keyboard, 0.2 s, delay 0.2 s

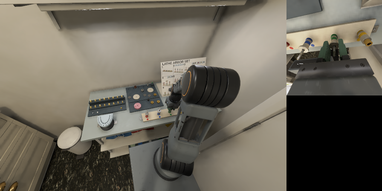R 208 595 407, 0 100 0, 97 0 24, 25. Base. Camera 664, 0 75 67, 100 0 0

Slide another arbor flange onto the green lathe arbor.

> z15
